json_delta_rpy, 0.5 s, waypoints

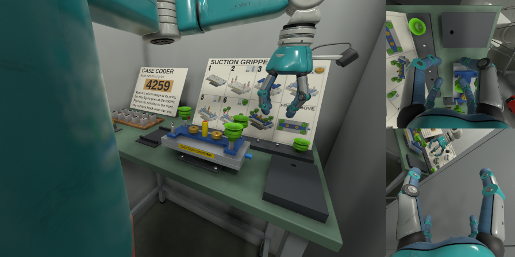R 420 -252 300, 39 90 -17, 91 -36 20, 126, tips 0 -73 123, 72 0 123, 0 72 123, -72 0 123. L 470 273 155, -2 0 -100, -29 -96 1, 50, tips 0 31 123, 32 0 123, 0 -31 123, -32 0 123. Base. Head 59 23. Camera 124 79 254, 47 79 -40, 86 -52 0

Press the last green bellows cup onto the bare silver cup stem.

{"right": {"position": {"x": -0.1, "y": 0.0, "z": 0.0}, "rotation": {"roll": 0.0, "pitch": -0.1, "yaw": 0.1}}, "left": {"position": {"x": 110.4, "y": -21.0, "z": -68.4}, "rotation": {"roll": 0.2, "pitch": -0.6, "yaw": 0.0}, "thumb": {"thumb_x": 0.0, "thumb_y": 0.1, "thumb_z": 0.0}, "index": {"index_x": 0.1, "index_y": 0.0, "index_z": -0.1}, "middle": {"middle_x": 0.0, "middle_y": 0.4, "middle_z": -0.1}, "ring": {"ring_x": -0.3, "ring_y": 0.0, "ring_z": 0.1}}}
